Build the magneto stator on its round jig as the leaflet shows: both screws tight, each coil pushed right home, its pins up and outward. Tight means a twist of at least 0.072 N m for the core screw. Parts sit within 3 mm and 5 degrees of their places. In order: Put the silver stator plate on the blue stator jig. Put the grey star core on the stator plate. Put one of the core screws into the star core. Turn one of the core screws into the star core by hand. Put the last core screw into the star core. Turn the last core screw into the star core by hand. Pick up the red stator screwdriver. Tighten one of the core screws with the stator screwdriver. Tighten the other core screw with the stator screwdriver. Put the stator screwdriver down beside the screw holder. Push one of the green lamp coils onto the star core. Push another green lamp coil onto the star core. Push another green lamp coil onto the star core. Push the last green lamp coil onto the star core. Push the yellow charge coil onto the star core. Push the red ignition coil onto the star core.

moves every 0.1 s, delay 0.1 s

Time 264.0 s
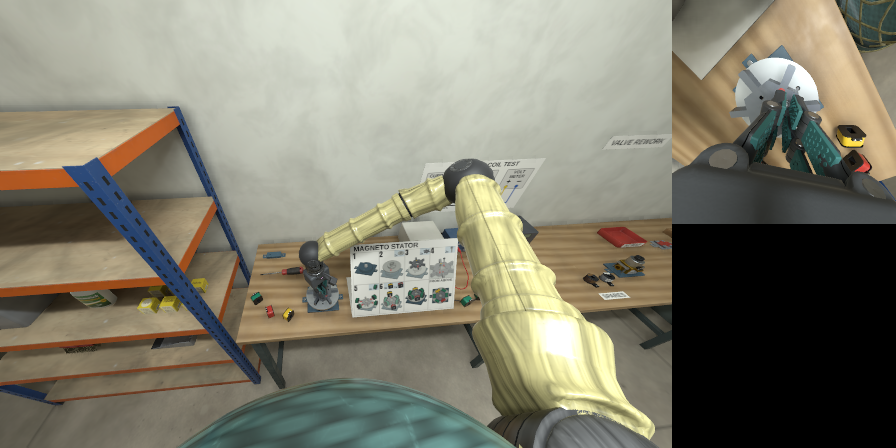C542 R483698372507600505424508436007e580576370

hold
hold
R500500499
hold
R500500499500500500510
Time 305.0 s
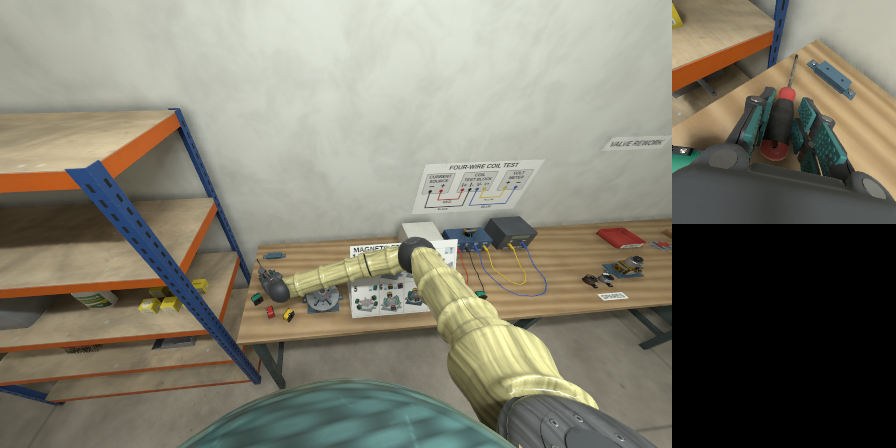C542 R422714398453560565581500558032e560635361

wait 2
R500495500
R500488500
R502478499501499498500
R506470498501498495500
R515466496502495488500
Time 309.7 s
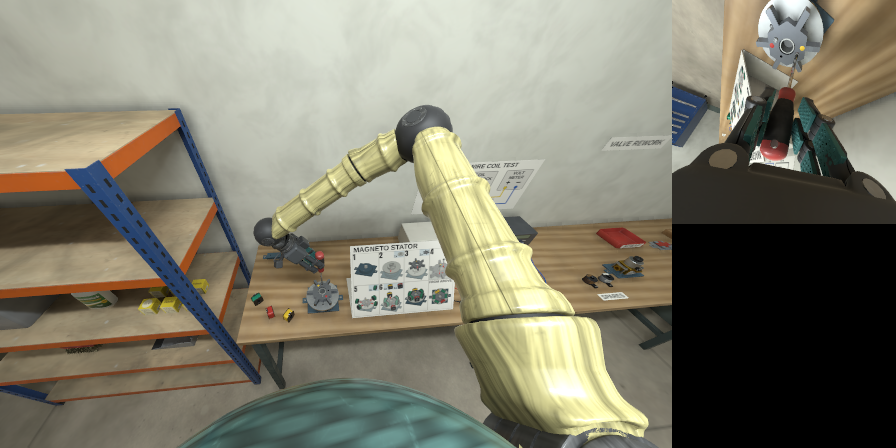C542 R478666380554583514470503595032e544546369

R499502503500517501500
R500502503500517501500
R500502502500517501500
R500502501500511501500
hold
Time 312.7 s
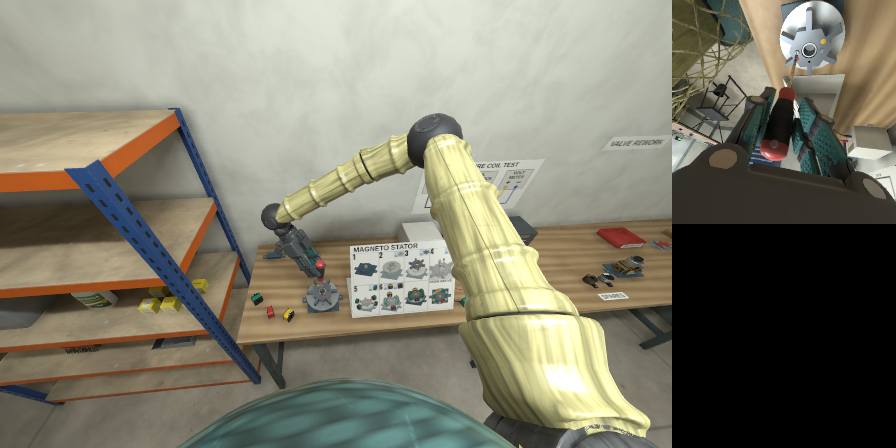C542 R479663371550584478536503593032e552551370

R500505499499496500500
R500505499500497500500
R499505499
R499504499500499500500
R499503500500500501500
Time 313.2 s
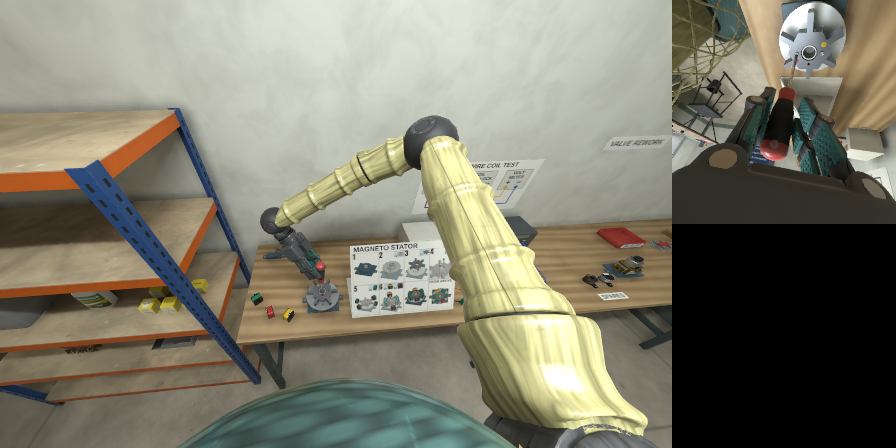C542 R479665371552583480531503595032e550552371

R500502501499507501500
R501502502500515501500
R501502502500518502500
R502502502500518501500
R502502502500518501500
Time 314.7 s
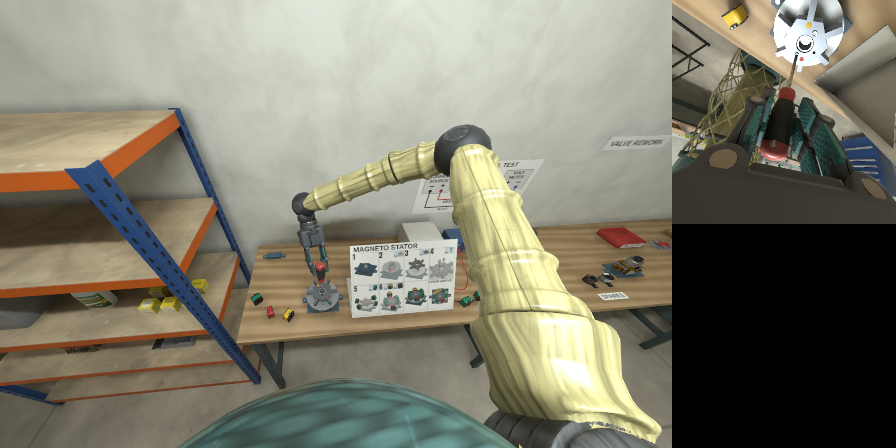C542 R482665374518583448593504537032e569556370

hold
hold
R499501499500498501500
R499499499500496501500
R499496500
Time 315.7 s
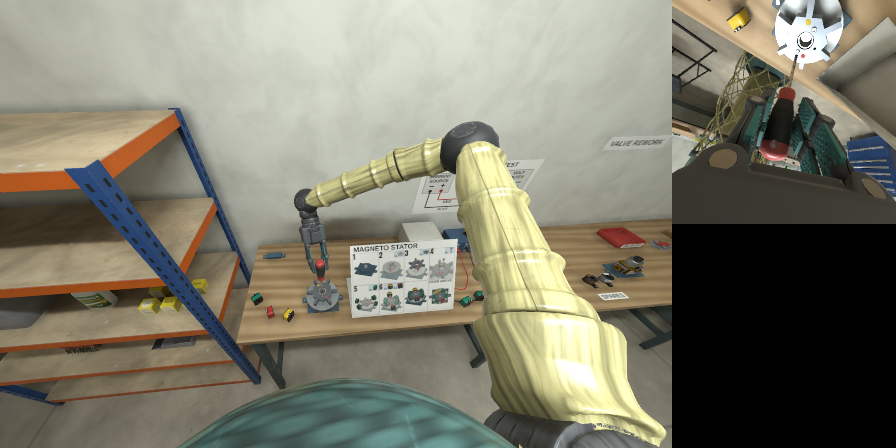C542 R482662374516584447594504535032e572554370

hold
R500497499
R499493499
R496488501501499501500
R492484503503499502500
R480483507508499505500
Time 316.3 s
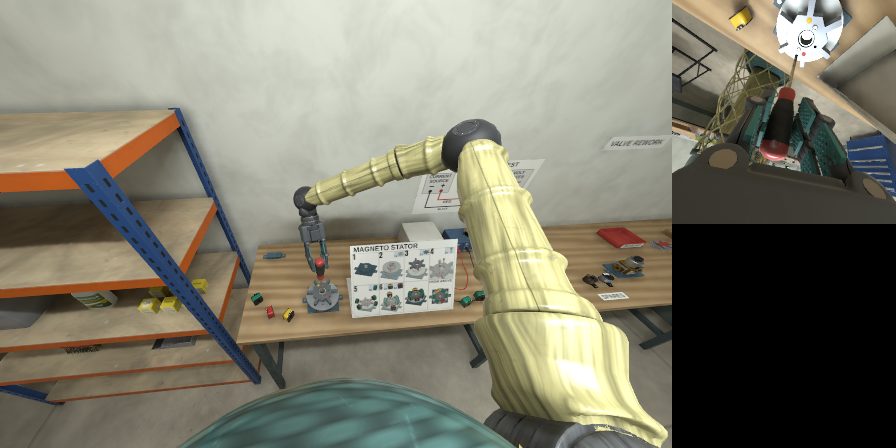C542 R482659374515584448593505535032e572553369

R468484512514499508500
R457484515518498511500
R452486517520498513500e487484498
R452492517521498513500e485486498
R455500517522497513500e483487498
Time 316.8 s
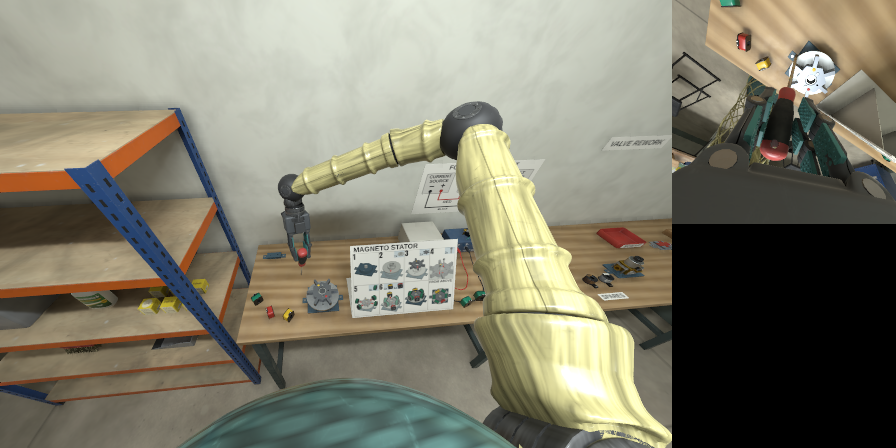C542 R464651381503596472591509540032e567544368

R462516515523497513500e482492499
R468531512523497512500
R472540511522497512500
R474542510521498512500e465498500
R477539508520498510500e464502501
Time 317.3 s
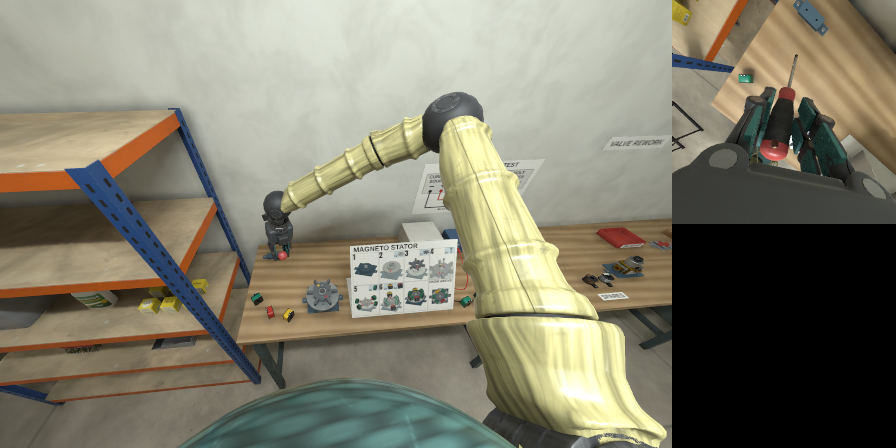C542 R444661389482598512587511549032e555541368

R480534506518497508500e474516504
R482532505516498508500e488534509
R482535506516498508500
R481536507517498509500
R479538507519498509500
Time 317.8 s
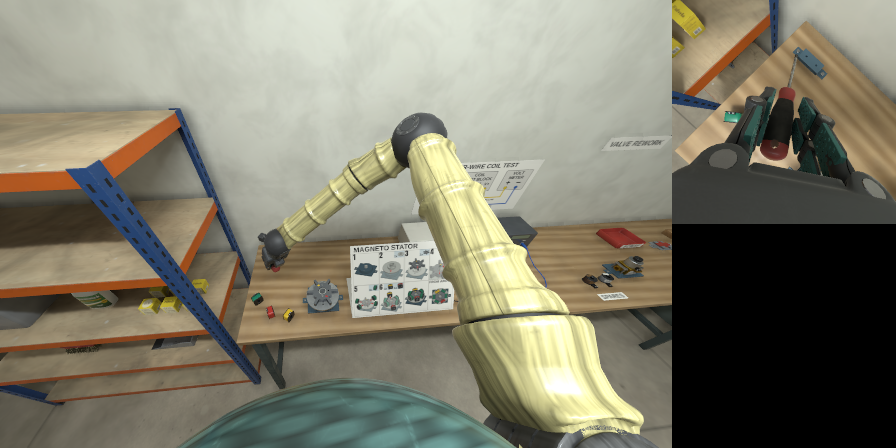C542 R433681393466585541583507555032e543553371

R477540508520499509500
R479542506518499508500
R486541504514499506500e492561497
R493537502508499504500e493545496
R498530500504500502500e495531496
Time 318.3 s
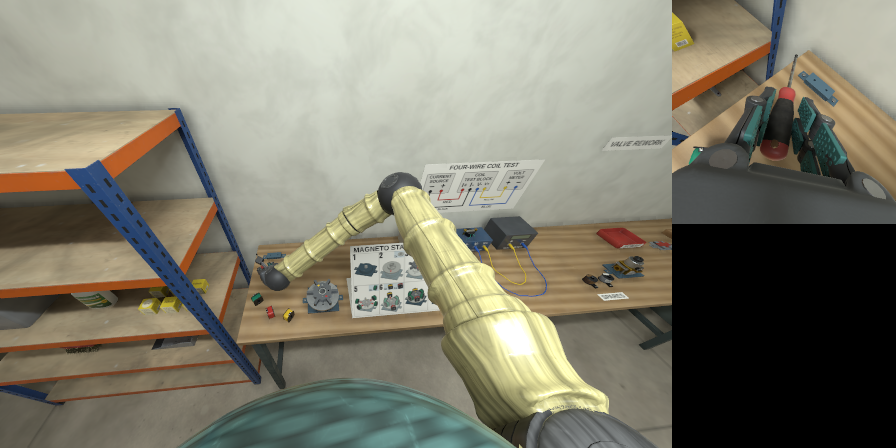C542 R422702397455563563581500558032e540589373

R500522499
R500515499
R500510500
R500505500
R500503499
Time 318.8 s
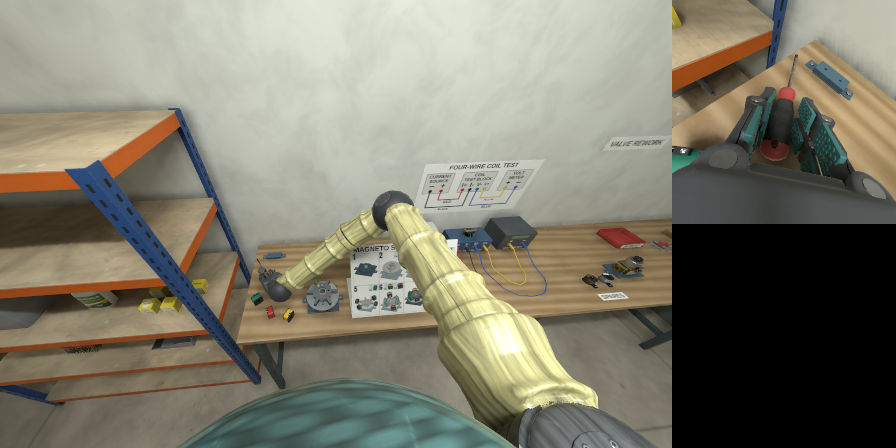C542 R422714398454560565581500558032e538600371

hold
hold
R500502500499500500511
hold
hold
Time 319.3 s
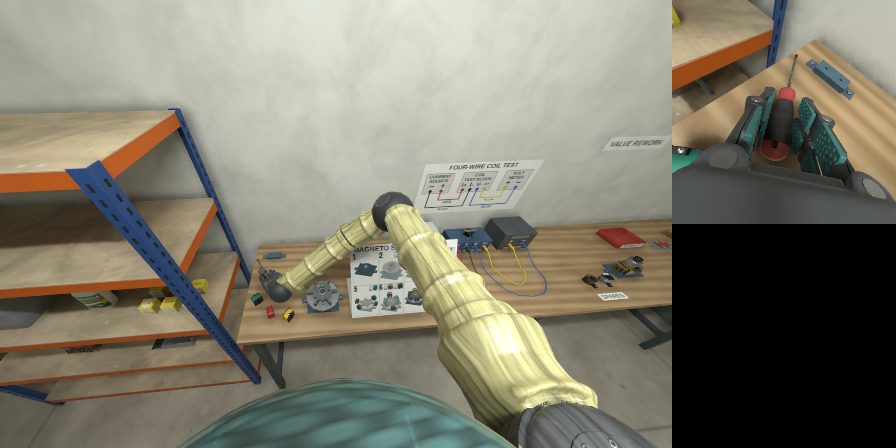C542 R422714398453560565581500558033e538601371

R500500499
R500500499499500499500
R500500501496500497500
R499500502491501494500
R498500503486502490500
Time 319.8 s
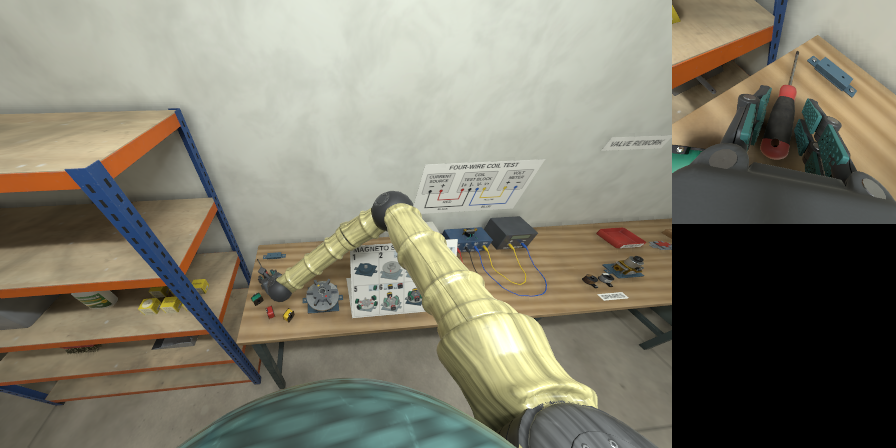C542 R422715398455563563581500558044e537599371

R498501503483502487500
R498500503483502487500
R498500503483502488500e474474496
R498500504483501488500e485490497
R498501504483501489500e492504498
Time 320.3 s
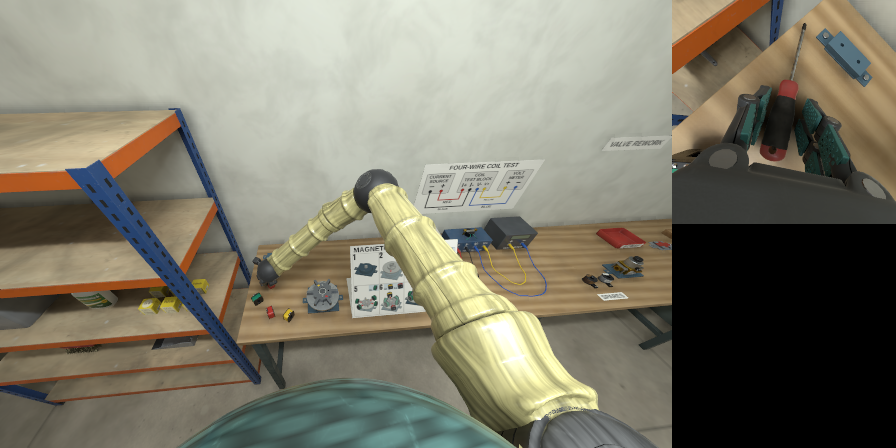C542 R421715399472586543583500555044e524583371

R497502503483501489500e498518499
R498504501482500488500
R499504501480500487500
R498502501483500489500
R499503500488500492460
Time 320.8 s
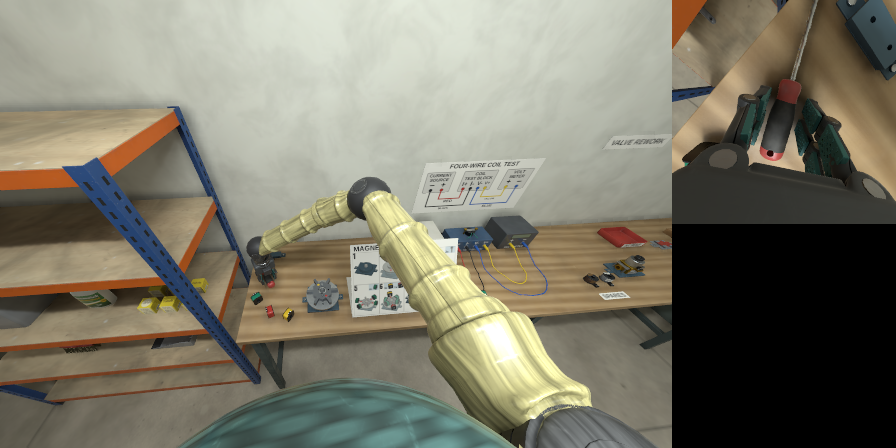C542 R420715401492599512584500555044e519590369

R499501500494500496460
R500500499498500498460
R501500500500500500490
R500500500501500500490
R500500500500500500490
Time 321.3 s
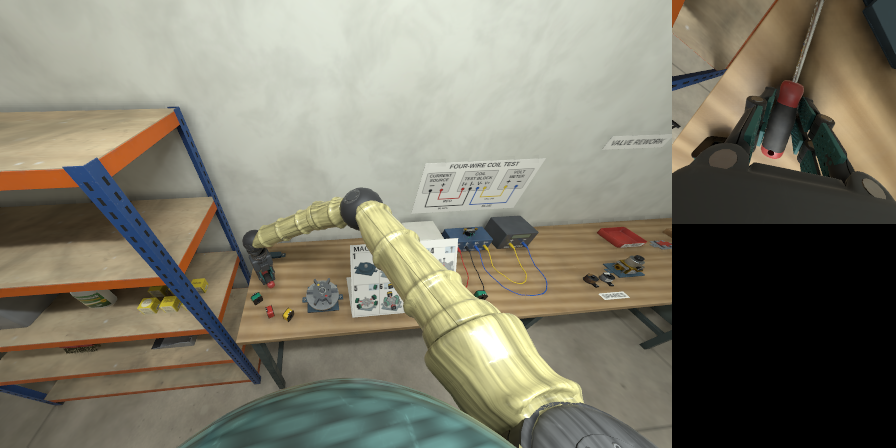C542 R419716401500600500584500555032e516595368

R500500500500500500500
hold
hold
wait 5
R501500501
hold
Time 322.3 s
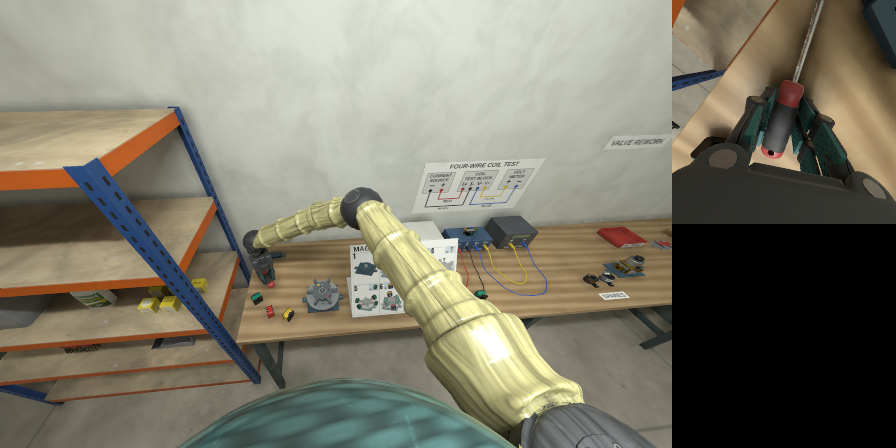C542 R419716401500600500583500555032e516595368

hold
hold
R500498499
R500492500500499500500
R502481501500497500500
R506474502500493500500
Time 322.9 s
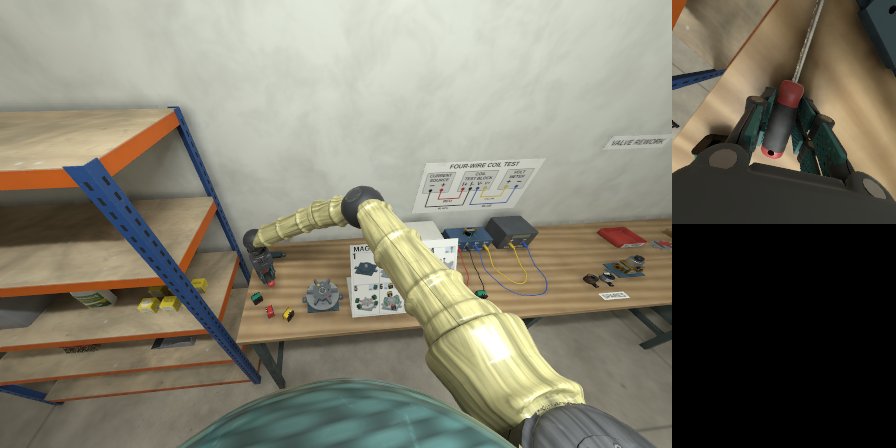C542 R420714401500600500583500556032e517594368

R515478503500482500500
R524485507500471501500
R531491509499463502500
R535494510500459501500
R535496511501458501500
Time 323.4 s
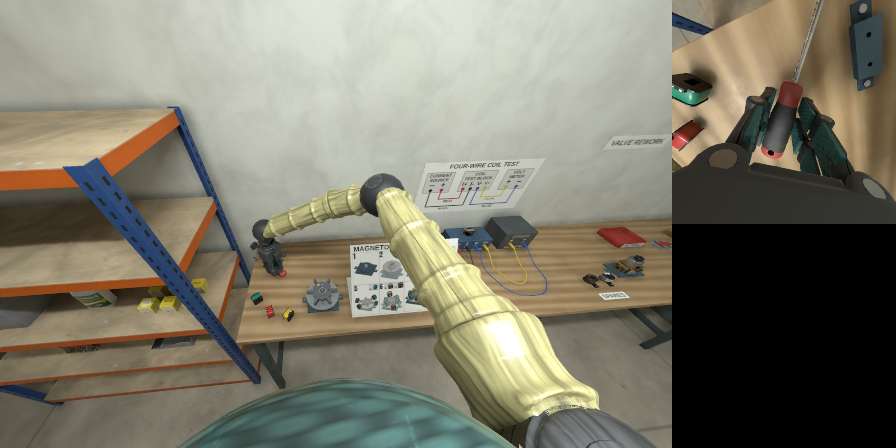C542 R431705404498600500547501588032e529587371

R532499509501461501500
R524508507500470501500
R515518505500481500500
R507523502500490500500
R502523500
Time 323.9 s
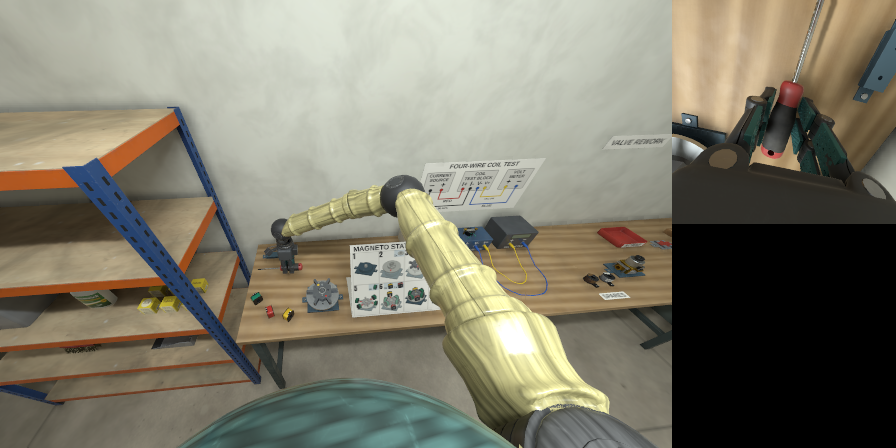C542 R444709409497600500493500600032e543589373

R500517499
R500511499
R500507500
R499504500
hold
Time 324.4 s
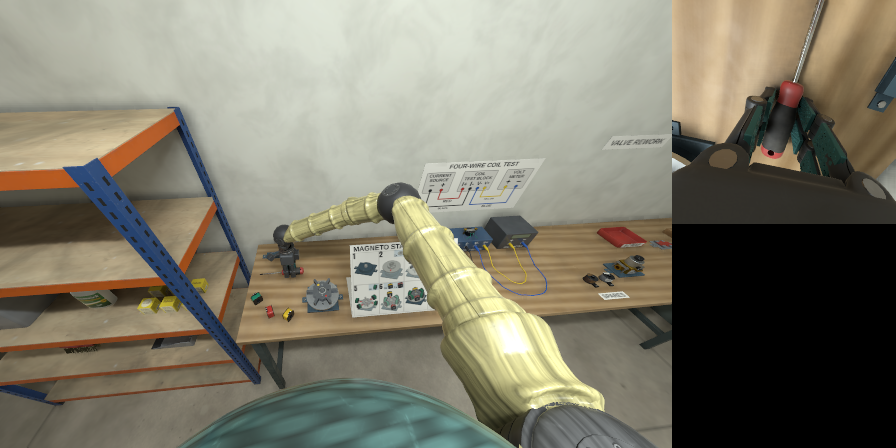C542 R445716409497600500492500600032e541594373

hold
R500504500500500501516
hold
hold
hold
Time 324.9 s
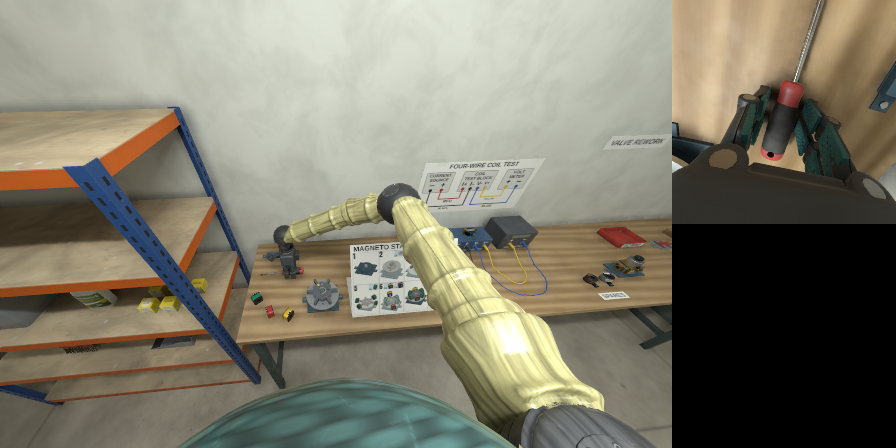C542 R445717409497600500492500600048e541594372

hold
hold
R499496500
R499490499
R499481499501498500500
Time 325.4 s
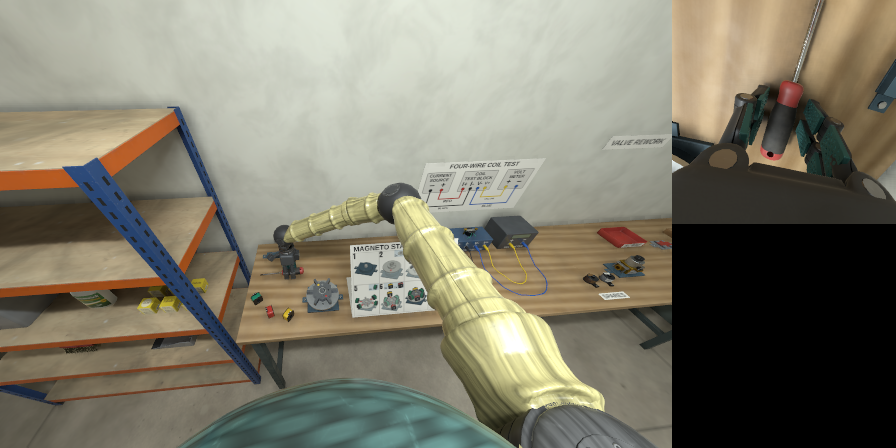C542 R445716408496600500492500600048e542594372

R497475497502494501500
R493477492503485502500
R488483486505475502500
R483490482508467503500
R479494479510462503503
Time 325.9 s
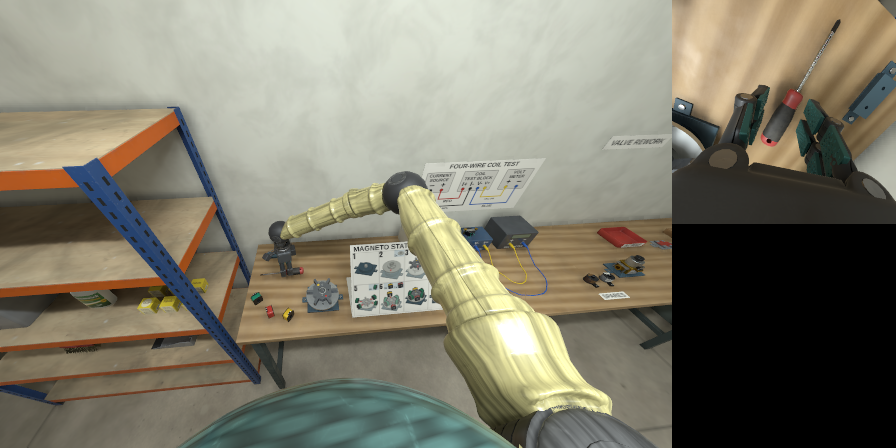C542 R441705404492600505464492593048e544586373

R479495477512459502500
R479495477513459501500
R479494478513460500500
R479495477514460498500
R479495477515460497500
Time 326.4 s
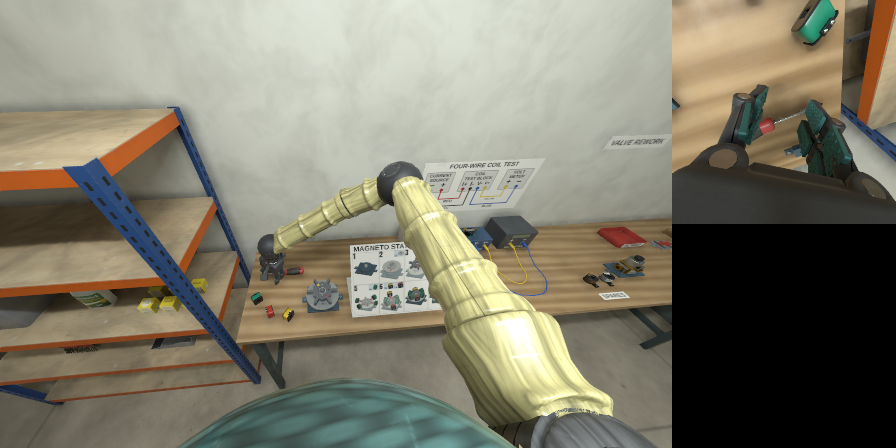C542 R429703392481596519411475538051e539579373

R479495478516461496500
R479495478517461495503e475482495
R479494478518462495500e473483494
R481495479518465494500e472483493
R482495481517468493500e472483492
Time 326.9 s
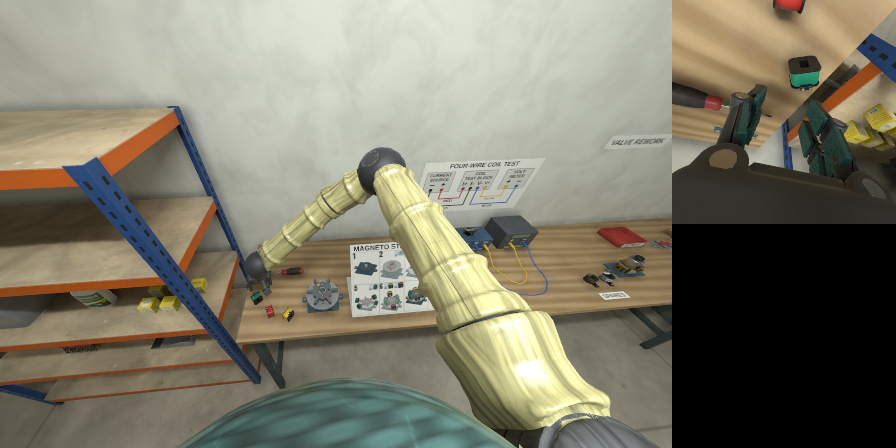C542 R418700380471590532409484461054e526569371

R487497485513477494500
R492497491508486497500
R496499495503493499500
R499500499501498499500
hold
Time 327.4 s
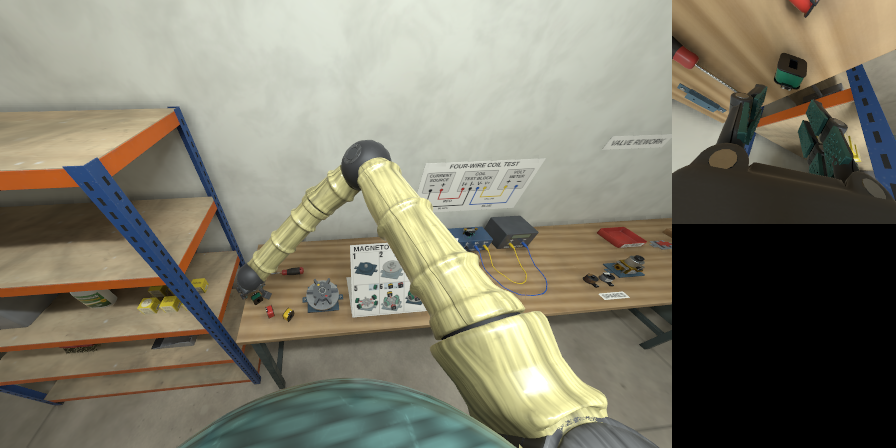C542 R412698374466586537426500433054e516564368

R500500500
hold
hold
R500499500
R500497500
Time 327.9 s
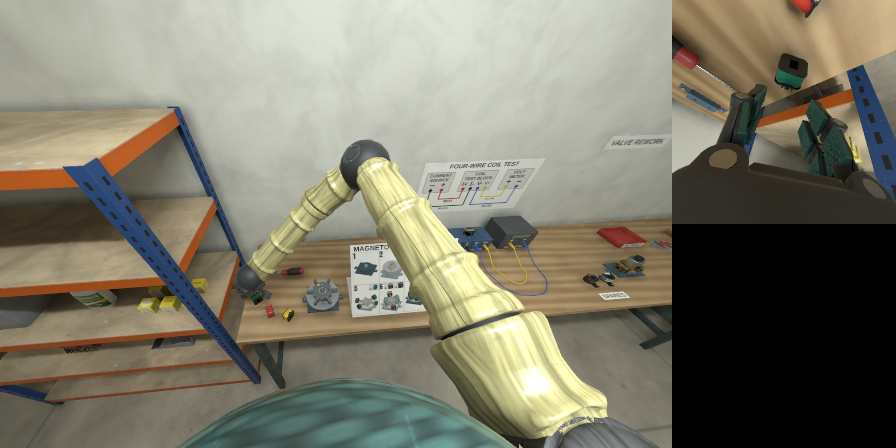C542 R413698374467586537426500433054e515563367

hold
hold
hold
R500504500
R501508501500501500500
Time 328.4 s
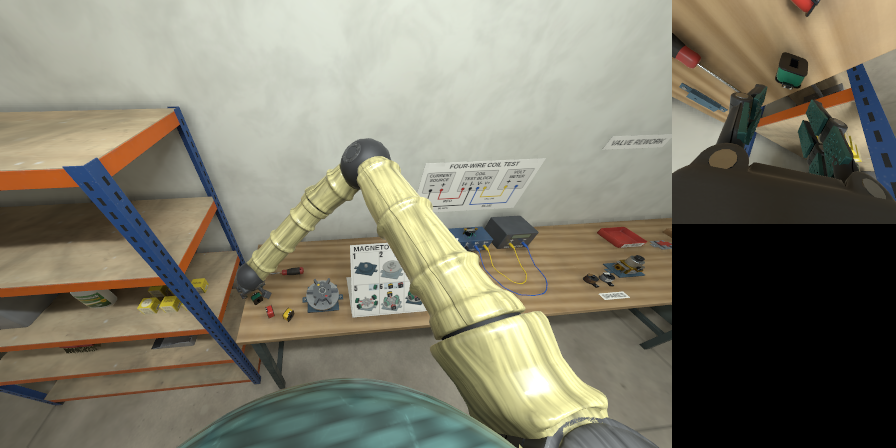C542 R413698374466586537426500433054e515563367

R501514501
R501519501
R500522500
R500520500500501501500e501522502
R500515499e503517502
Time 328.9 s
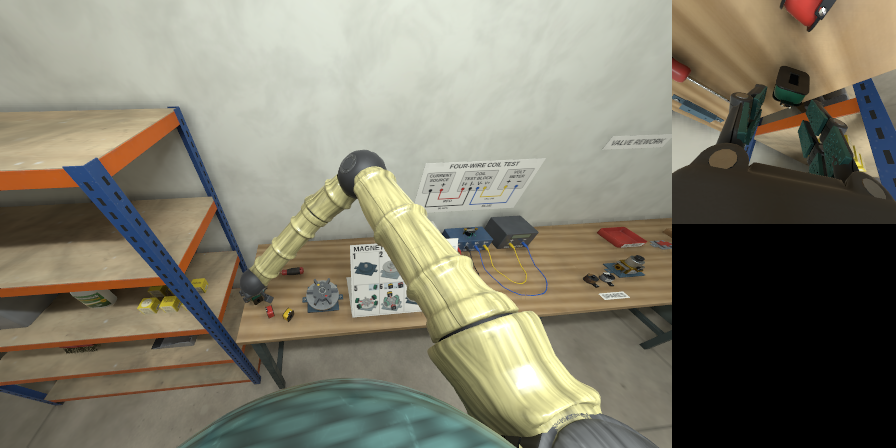C542 R413707375467586538425500434054e514569368

R500509500e501511501
R500504500
hold
hold
R500499500500500500460
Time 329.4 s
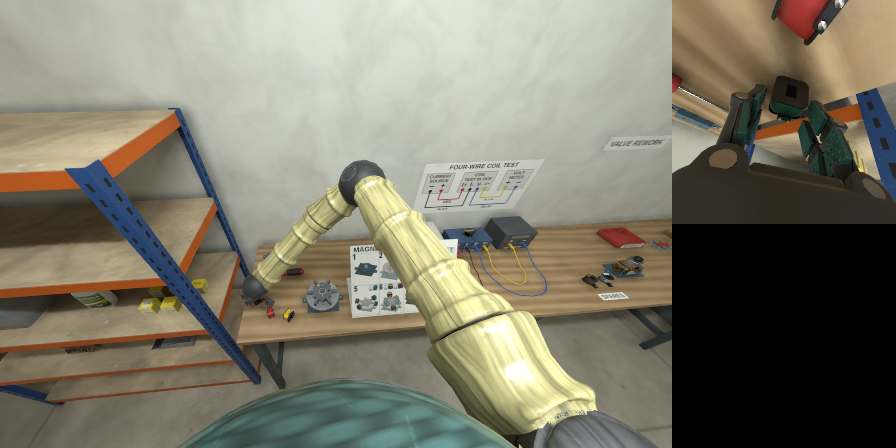C542 R413712375467586538424500434054e515576368

R500499500500500500460
R500500499500500500460
R500500499500500500490
R500500500500500500490
R500500500500500500490
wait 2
